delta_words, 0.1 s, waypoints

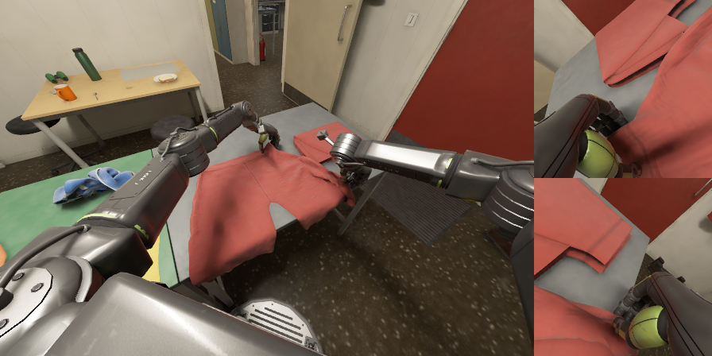R 284 484 429, 0 100 1, 86 0 51, 0, tips 16 44 122, 21 57 125, 4 55 124, -13 53 122, -28 54 109. L 8 505 636, 0 100 0, -83 0 -55, 51, tips 15 -14 125, 21 -79 126, 4 -79 125, -13 -80 122, -27 -82 109. Base. Head 18 48. Camera 1330, 0 74 67, 100 0 0

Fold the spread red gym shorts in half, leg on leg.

R up 1 tipaway 0t502515493i499489496m500495498r500500500l500500500 L left 1 up 30 near 3 tipaway 0 close 1t500499500i500499499m500500500r500501500l500500500 B500500500 E502500
